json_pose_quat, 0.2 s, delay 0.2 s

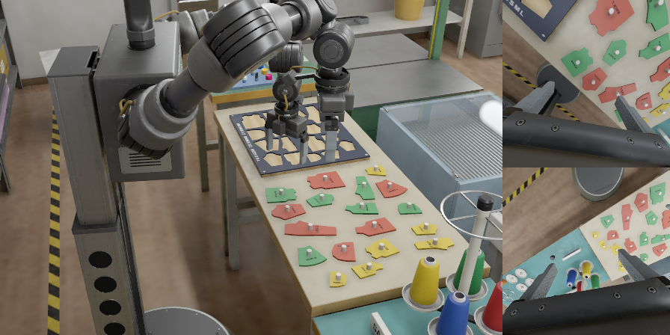R 440 -292 435, 0 -1 -100, 13 99 -1, 110. L 412 92 180, 0 0 -100, 69 -72 0, 110. Base. Camera 195 -1315 1033, 7 84 -54, 100 -9 -1
{"right": {"position": [0.440, -0.292, 0.435], "rotation": [0.002, -0.066, -0.998, 0.003], "gripper": 0.110}, "left": {"position": [0.412, 0.092, 0.180], "rotation": [0.001, 0.928, 0.373, -0.001], "gripper": 0.110}, "base": [0.000, 0.000, 0.000]}

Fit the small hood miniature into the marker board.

{"right": {"position": [0.439, -0.296, 0.434], "rotation": [0.001, -0.066, -0.998, 0.001]}, "left": {"position": [0.411, 0.089, 0.180], "rotation": [-0.001, 0.928, 0.373, 0.000]}, "base": [0.000, 0.000, -0.157]}
